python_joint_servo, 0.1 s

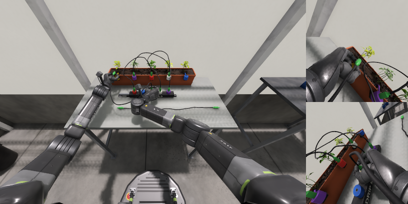R joints 56 -5 -72 62 -30 -90 172, 653 12 69, 95 16 -27, 16 -99 0, 0, tips 21 44 106, 19 51 107, 7 45 63, -10 43 56, -22 42 51. L joints 42 26 -27 71 3 -21 118, 741 253 109, 75 -63 -18, -64 -77 1, 0, tips 18 -41 106, 20 -50 107, 7 -46 62, -10 -43 56, -22 -42 51. Torso joints 266. Base. Head 0 45. Camera 103 2 533, 66 0 -75, 0 -100 0
right.servo_j([0.976, -0.089, -1.258, 1.078, -0.524, -1.565, 3.005])
right.gripper.move(0.000)
right.move_thumb(0.021, 0.044, 0.106)
right.move_index(0.019, 0.051, 0.107)
right.move_middle(0.007, 0.045, 0.063)
right.move_ring(-0.010, 0.043, 0.056)
right.move_little(-0.022, 0.042, 0.051)
left.servo_j([0.742, 0.449, -0.467, 1.233, 0.049, -0.367, 2.054])
left.gripper.move(0.000)
left.move_thumb(0.018, -0.041, 0.106)
left.move_index(0.020, -0.050, 0.107)
left.move_middle(0.007, -0.046, 0.062)
left.move_ring(-0.010, -0.043, 0.056)
left.move_little(-0.022, -0.042, 0.051)
torso.move(0.266)
base.move(0.000, 0.000, 0.000)
head.move(-0.002, 0.785)

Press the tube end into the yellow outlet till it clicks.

right.servo_j([0.975, -0.088, -1.259, 1.080, -0.525, -1.566, 3.007])
right.move_thumb(0.025, 0.072, 0.078)
right.move_index(0.027, 0.022, 0.078)
right.move_middle(0.007, 0.044, 0.063)
left.servo_j([0.742, 0.442, -0.467, 1.222, 0.042, -0.365, 2.052])
left.move_thumb(0.024, -0.071, 0.077)
left.move_index(0.028, -0.021, 0.076)
left.move_middle(0.007, -0.045, 0.062)
